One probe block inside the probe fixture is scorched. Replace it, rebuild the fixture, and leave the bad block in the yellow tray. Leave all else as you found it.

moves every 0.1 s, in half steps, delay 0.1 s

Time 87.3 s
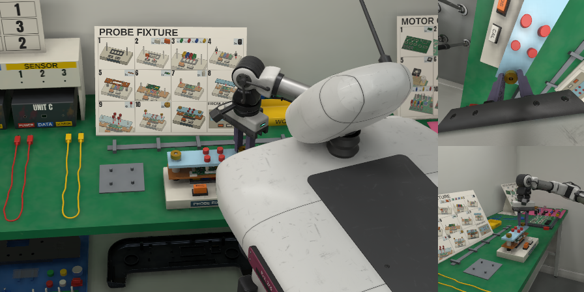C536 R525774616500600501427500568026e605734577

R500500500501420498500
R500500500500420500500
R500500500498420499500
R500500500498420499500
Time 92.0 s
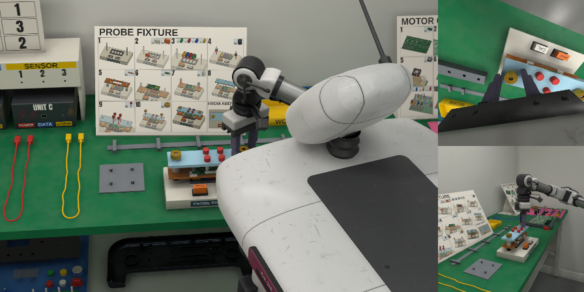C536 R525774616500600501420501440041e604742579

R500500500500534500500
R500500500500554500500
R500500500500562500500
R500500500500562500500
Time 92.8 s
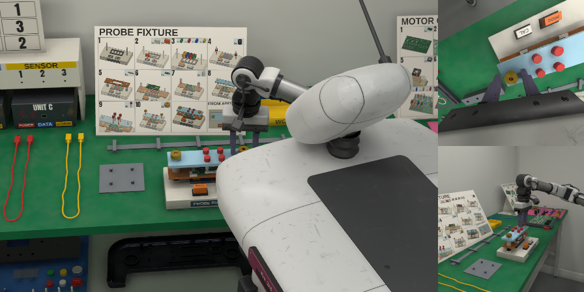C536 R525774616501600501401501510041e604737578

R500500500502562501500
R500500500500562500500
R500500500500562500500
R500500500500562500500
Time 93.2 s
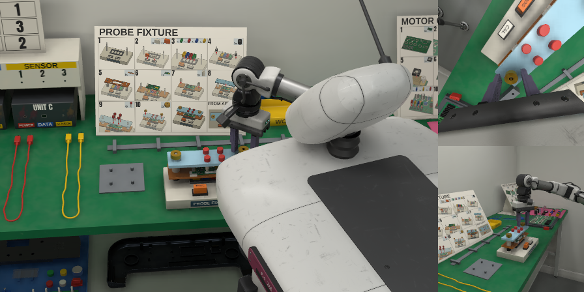C536 R525774616501600501416500554041e605734577

R500500500500562500500
R500500500500562500500
R500500500500562500500
R500500500499562502500
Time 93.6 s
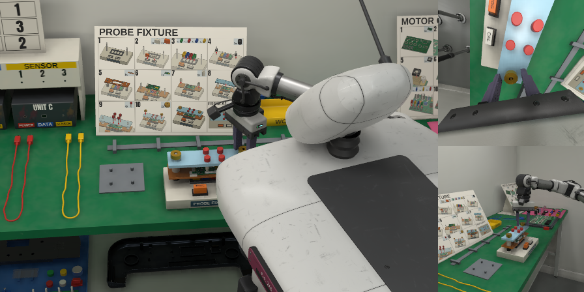C536 R525774616501600500449500586041e605731576

R498498499499562502500
R500498500500562500500
R500500500500562500500
R500502500500562500500
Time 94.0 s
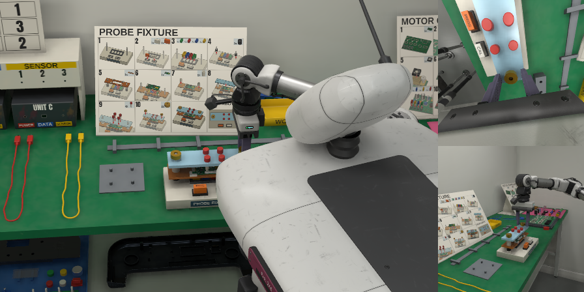C536 R525774615501600500493501600041e605727575

R500500500502562501500
R500500500502562501500
R500500500500562500500
R500500500500562500500
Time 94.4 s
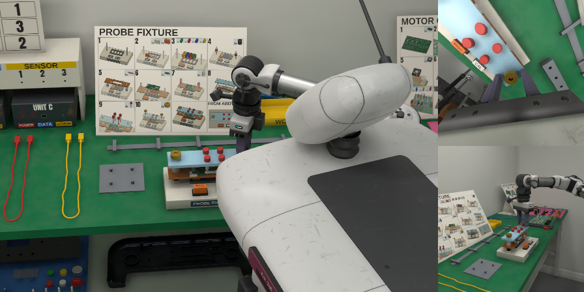C536 R525774615500600500538500592041e605723573

R500500500500562500500
R500500500500562500500
R500500500500552500500
R498498499500528500500
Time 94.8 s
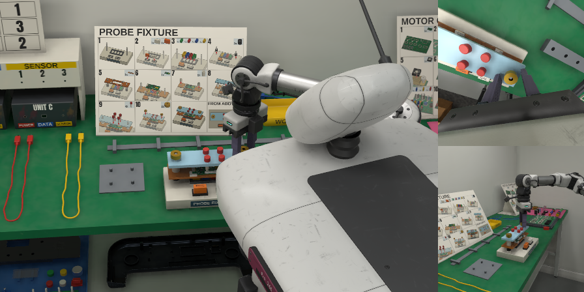C536 R525774615500600500575500566041e604718571

hold
R500500500
R500500500500500500500
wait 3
R500500500500500500497
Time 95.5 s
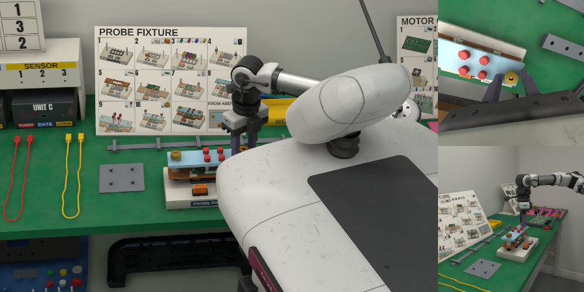C536 R525774615500600500580500560041e603717571

hold
hold
hold
R500500500500500500497
hold
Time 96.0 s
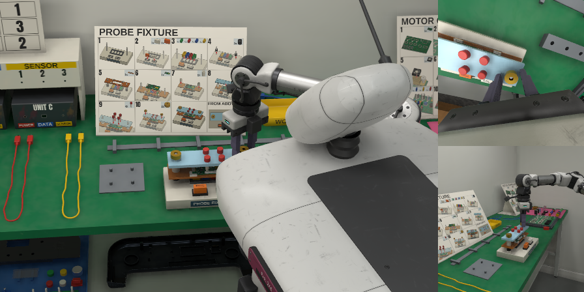C536 R525774615500600500580500560035e603717571

R500500500500500500497
hold
R500500500500500500497
hold
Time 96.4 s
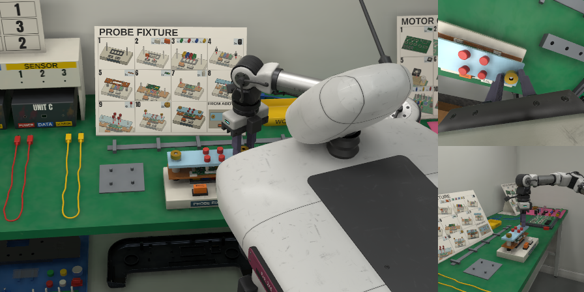C536 R525774615500600500580500560029e603717571

R501500498500500500497
hold
R500500500500500500497
hold
hold
R500500500500500500497
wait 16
R500500500500488500500
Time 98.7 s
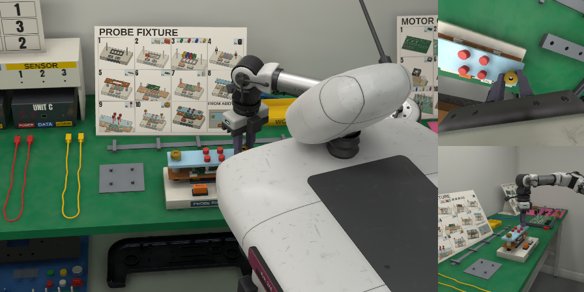C536 R525774615500600500580500560026e604717571

R500500500500456500500
R500500500500430500500
R500500500500420500500
R500500500500420500500
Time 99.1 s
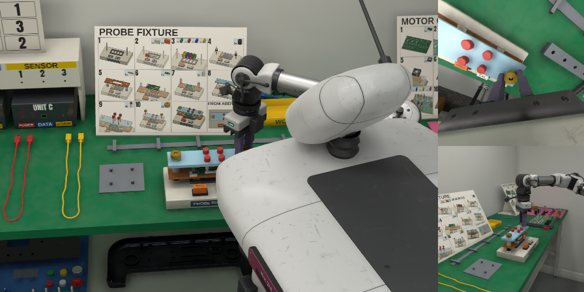C536 R525774615500600500560500580026e604720572

R500500500500420500500
R500500500500420500500
R500500500500420500500
R500500500500420500500
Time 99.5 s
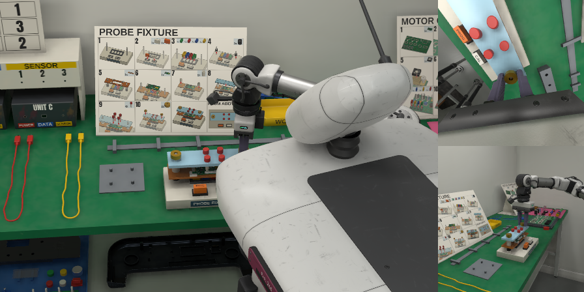C536 R525774615500600500505500600026e605725574

R500500500500420500500
R500500500500420500500
R500500500501420498500
R500500500501420498500
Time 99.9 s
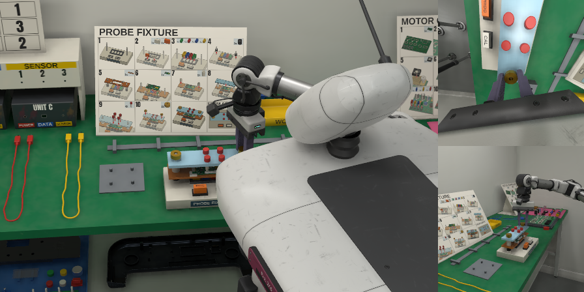C536 R525774616500600500448500585026e605730576

R500500500500418500500
R500500500500418500500
R500500500498420499500
R500500500498420499500
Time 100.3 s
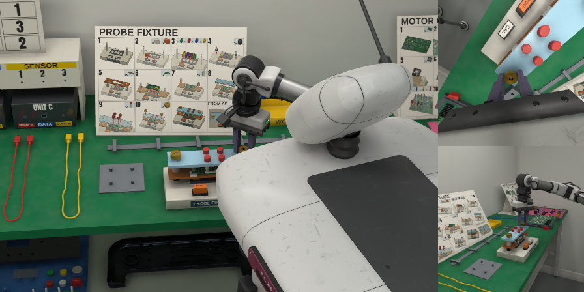C536 R525774616501600501409500541026e605735577

R500500500500420500500
R500500500501420498500
R500500500500420500500
R500500500500420500500
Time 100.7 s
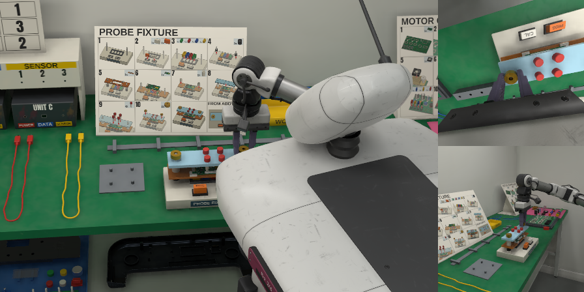C536 R525774616501600501402501482026e604739578

R500500500500432500500
R500500500500462500500
hold
hold
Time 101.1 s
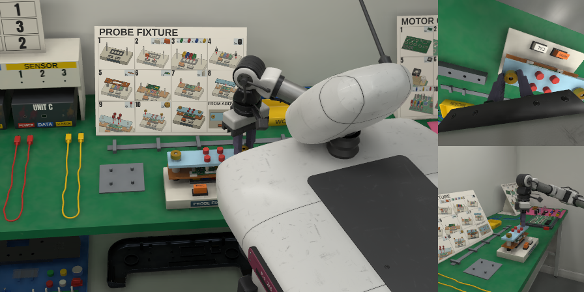C536 R525774616500600501420500440026e604742579

R500500500500500500500
hold
R500498500e502488497
Re503482495
R500500500e500502500
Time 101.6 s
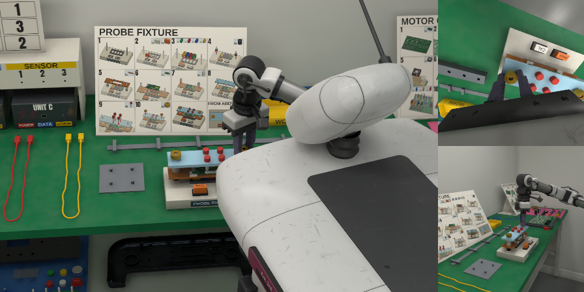C536 R525774616500600501420501440026e604741579

hold
hold
hold
hold
hold
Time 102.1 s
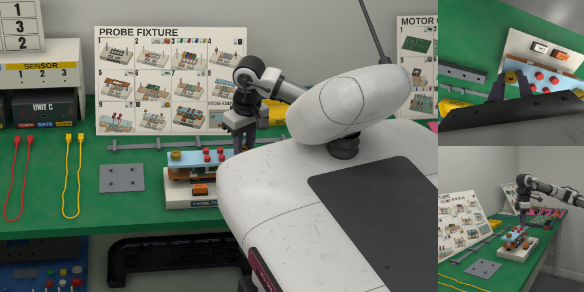C536 R525774616500600501420501440026e604741579

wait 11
R500500500500500500515
hold
hold
hold
hold
hold
hold
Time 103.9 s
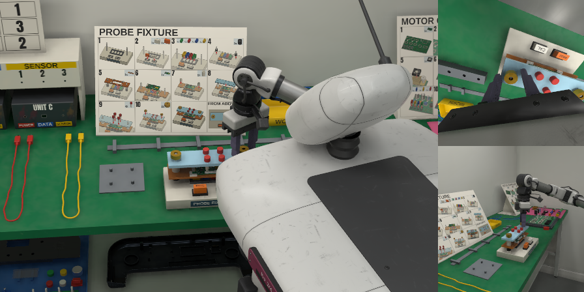C536 R525774616500600501420501440041e604741579

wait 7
R500500500500500500497
hold
hold
hold
R500500500500500500497
hold
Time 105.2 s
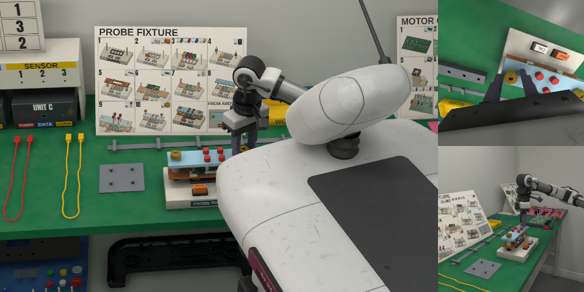C536 R525774616500600501420501440035e604741579

R500500500500500500497
hold
R500500500500500500497
hold
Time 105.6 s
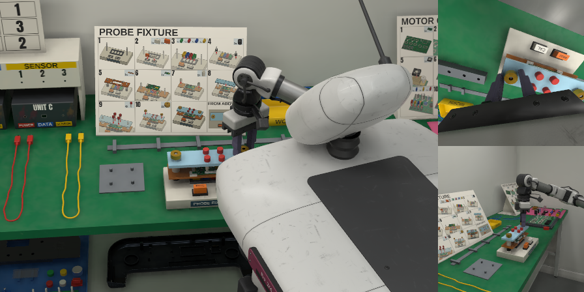C536 R525774616500600501420501440029e604741579

R500500500500500500497
hold
R500500500500500500497
hold
hold
hold
R500500500500500500497
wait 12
R500500500500500500515
hold
hold
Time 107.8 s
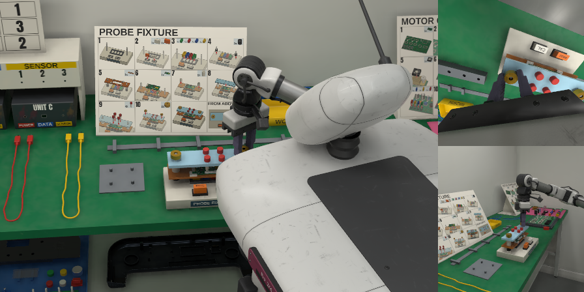C536 R525774616500600501420501440026e604741579

hold
hold
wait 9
R500500500500510500500
R500500500500534500500
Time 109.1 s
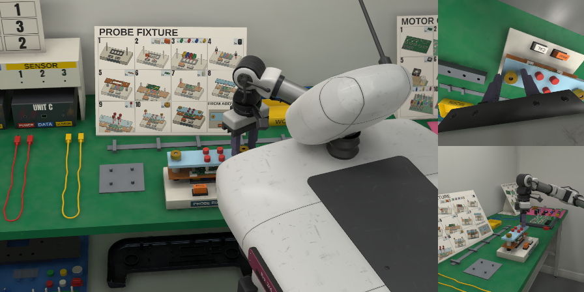C536 R525774616500600501420501440041e604741579

R500500500500554500500
R500500500499560502500
R500500500499562502500
R500500500500562500500
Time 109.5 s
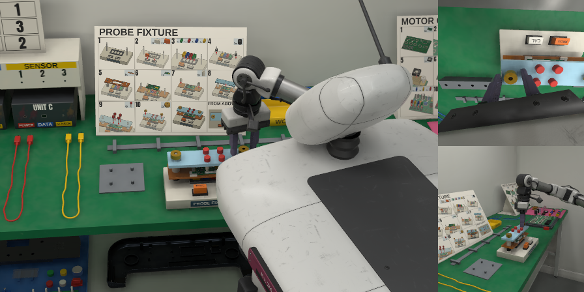C536 R525774616500600501405500470041e604739578

R500500500500562500500
R503500499499562502500
R502500501499562502500
R500500500500562500500
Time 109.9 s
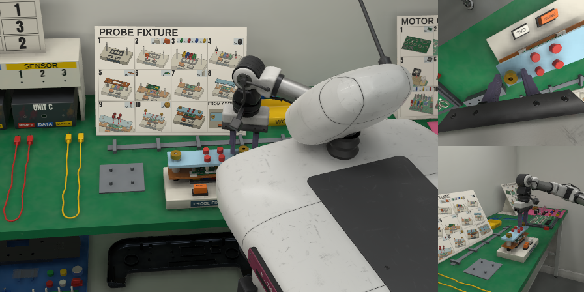C536 R525774616500600501401500516041e605736577

R498500499500562500500
R501500498499562502500
R500500500499562502500
R500500500500562500500
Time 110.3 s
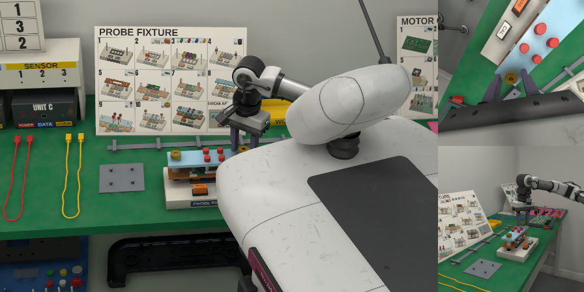C536 R525774615500600501419499558041e605733576

R500498500500562500500
R500500500499562502500
R499500502499562502500
R500500500500562500500
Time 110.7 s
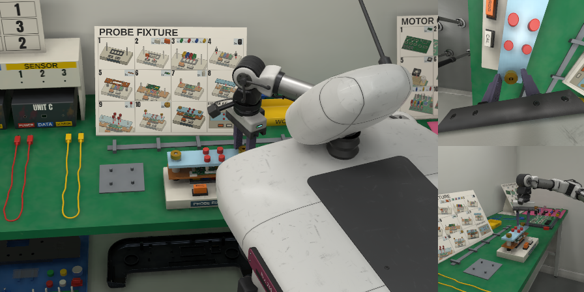C536 R525774615499600500453499588041e605729575

R498500499500562500500
R500500500500562500500
R502500501502562501500
R500500500501562503500
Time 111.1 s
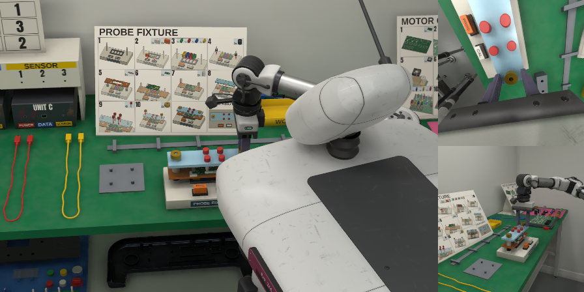C536 R525774615500600500498500600041e605725573

R500498500499562502500
R499500502499564502500
R500500500500562500500
R500500500500562500500
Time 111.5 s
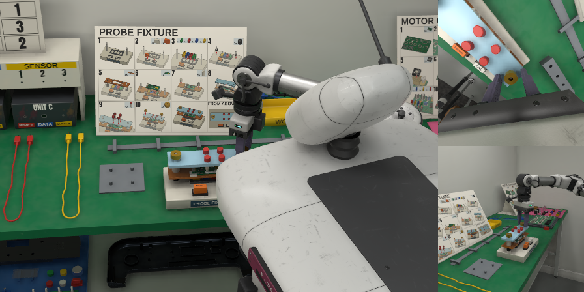C536 R525774616499600501544500590041e605721572

R500500500500562500500
R500500500500552500500
R500500500499528502500
R501500498
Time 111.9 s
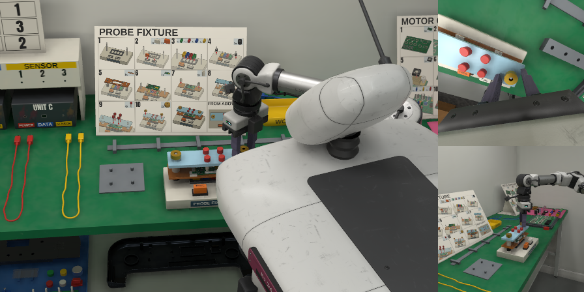C536 R525774616499600501578500563041e604716570

R500500500500502500500
hold
hold
hold
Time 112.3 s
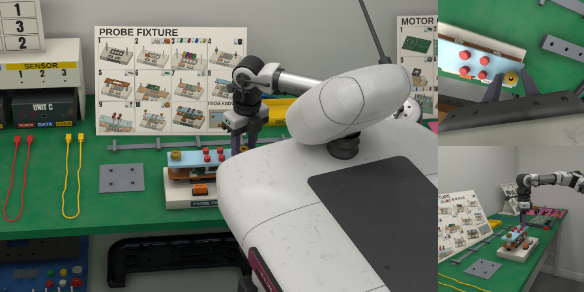C536 R525774616499600501580500560041e604716570

hold
R500500500500498500497
hold
R500500500500500500500
R500500500500500500497
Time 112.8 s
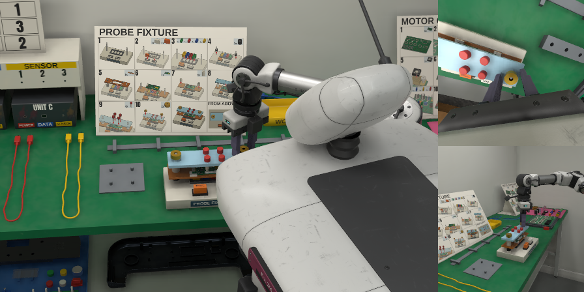C536 R525774616499600501580500560038e604716570

hold
R500500500500500500497
hold
R500500500500500500497
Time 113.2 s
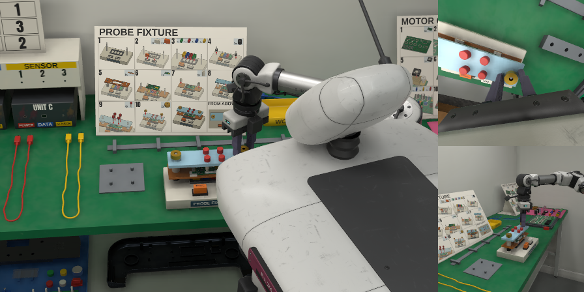C536 R525774616499600501580500560032e604716570

hold
R500500500500500500497
hold
R500500500500500500497
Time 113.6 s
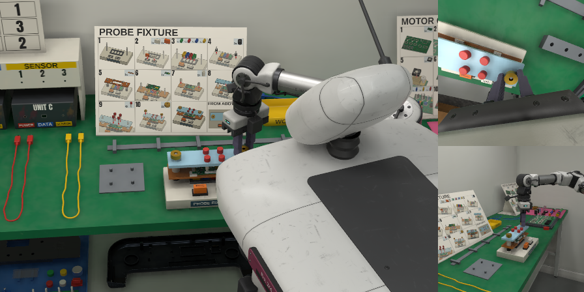C536 R525774616499600501580500560026e604716570

hold
hold
hold
R500500500500500500497
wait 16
R500500500500496500500
R501500498500484500500
R501500498500474500500
R500500500500470500500
R500500500500468500500
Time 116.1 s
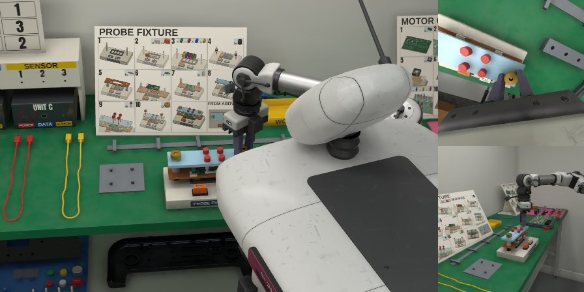C536 R525774616499600501573500568026e604717570

R500500500500468500500
R500500500501468498500
R500500500501468498500
R500500500500468500500
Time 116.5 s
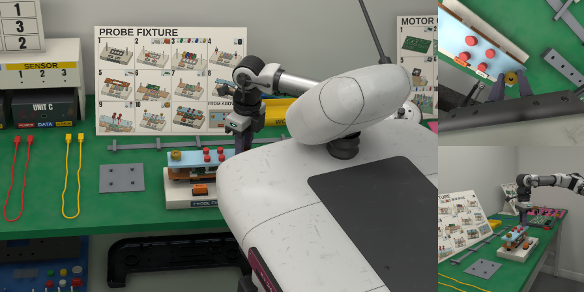C536 R525774616499600501555500583026e605719571

R500500500500470500500
R500500500500470500500
R500500500500468500500
R500500500501468498500
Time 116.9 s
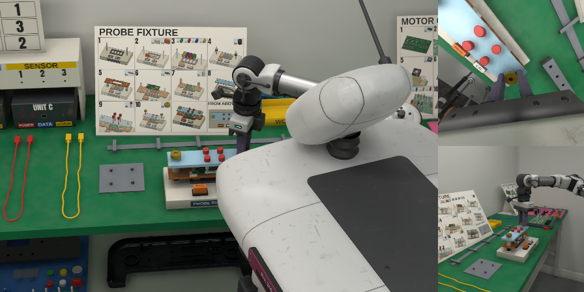C536 R525774616499600501534500594026e605722572

R500500500501470498500
R500500500500470500500
R500500500500468500500
R500500500500468500500
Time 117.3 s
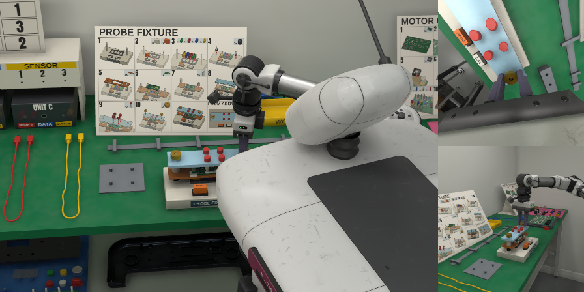C536 R525774615499600501512499599026e605724573

R500500500500470500500
R500500500500474500500
hold
R500500500500496500500
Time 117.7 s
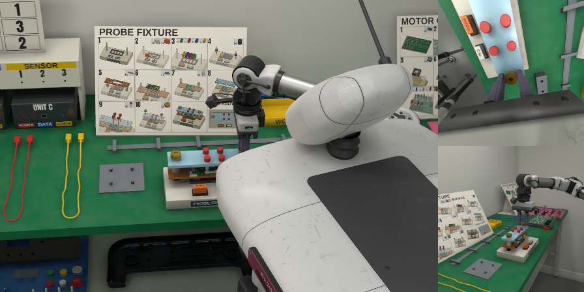C536 R525774615499600501490499599026e605726574

hold
hold
R500500500500488500500
R500500500501460498500
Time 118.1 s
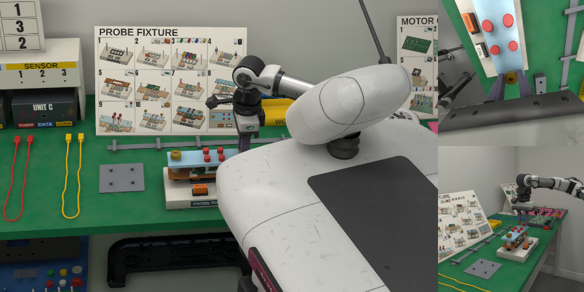C536 R525774615499600501487499599026e605726574

R501500498501436498500
R501500498501426498500
R501500498500426500500
R500500500500426500500
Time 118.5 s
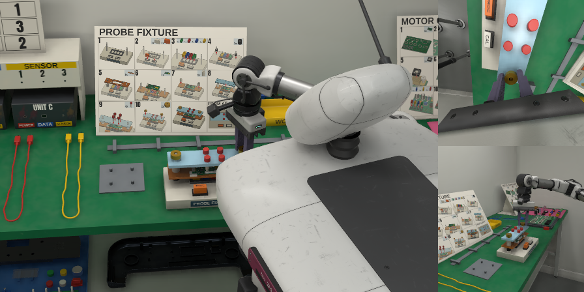C536 R525774615500600501444499583026e605729575

R502500501500424500500
R502500501501424498500
R502500501501426498500
R500500500501426498500
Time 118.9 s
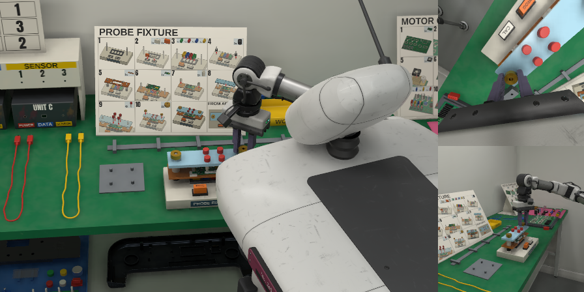C536 R525774615500600501409499540026e605734576

R500500500501424498500
R500500500500424500500
R500500500500426500500
R500500500501426498500
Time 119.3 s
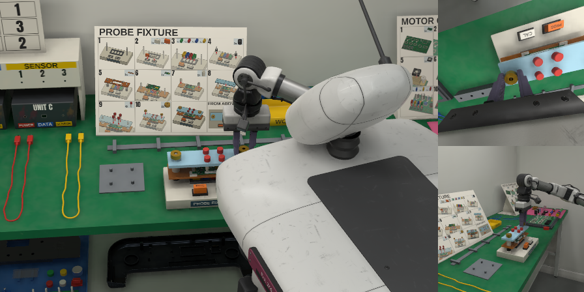C536 R525774615499600501401500486026e605738577

R500500500501424498500
R500500500501436498500
R500500500500466500500
R500500500500490500500
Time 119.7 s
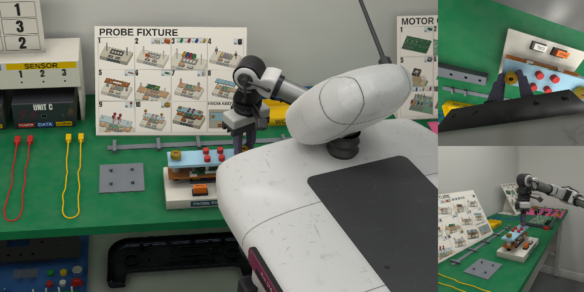C536 R525773615500600501419501441026e604741578

hold
hold
hold
Re502492497
hold
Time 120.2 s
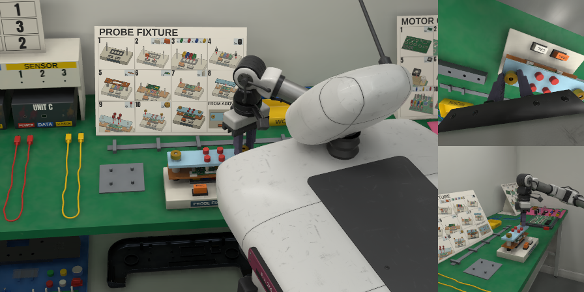C536 R525773615500600501420500440026e604741578

R501498498e503484495
Re504480493
R500500500e500502500
hold
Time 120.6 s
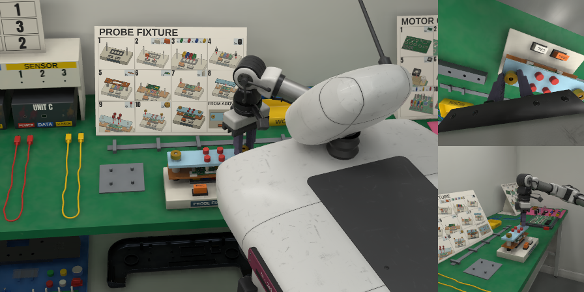C536 R525773615500600501420501440026e605738577

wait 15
R500500500500500500515
hold
hold
hold
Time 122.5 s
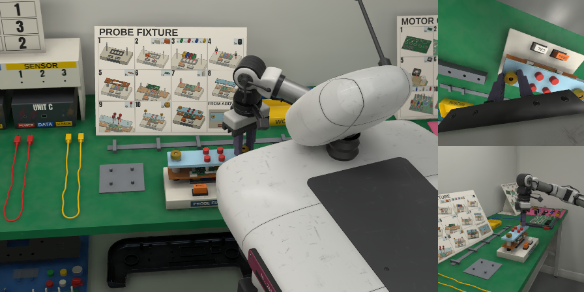C536 R525773615500600501420500440026e605739578

hold
hold
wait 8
R500500500500510500500
R500500500500534500500
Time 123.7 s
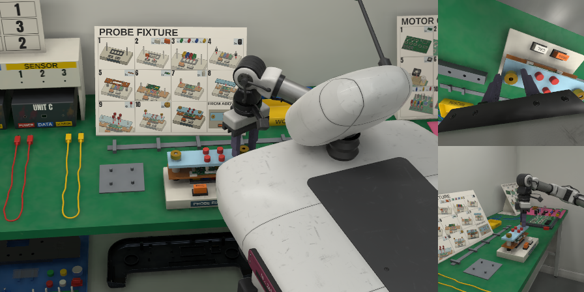C536 R525773615500600501420501440041e605739578

R500500500500554500500
R500500500499560502500
R499500502499562502500
R499500502500562500500
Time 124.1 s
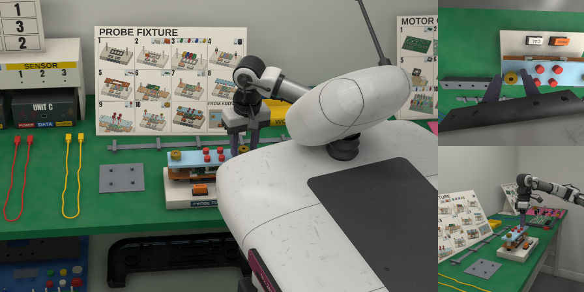C536 R525773615500600501405500470041e605737577

R500500500500562500500
R500500500499562502500
R502500501499562502500
R500500500500562500500
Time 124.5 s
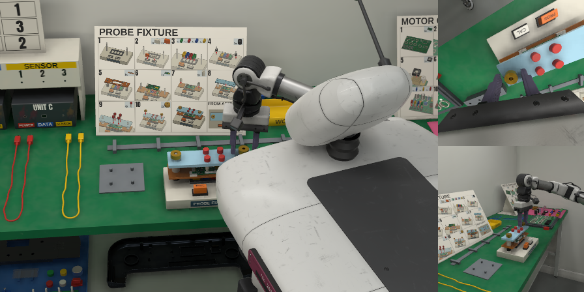C536 R525773616500600501401500516041e605734576

R500500500500562500500
R498500499500562500500
R500500500499562502500
R500500500501562503500
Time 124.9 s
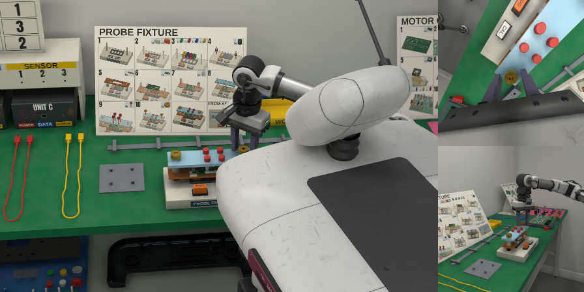C536 R525774616500600501419500558041e605730575

R500500500502562501500
R501500498500562500500
R500500500499562502500
R502500501499562502500
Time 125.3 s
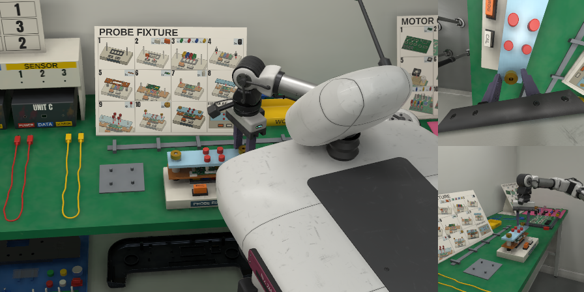C536 R525774615500600501454499589041e605726574

R500500500499562502500
R500498500500562500500
R500498500500562500500
R500500500500562500500
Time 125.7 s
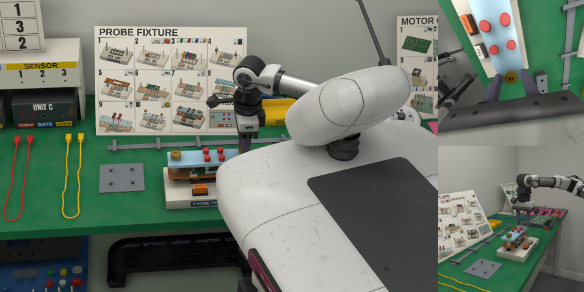C536 R525774615499600501498499600041e605722572

R500500500499562502500
R499500502499562502500
R500500500500562500500
R498500499500562500500
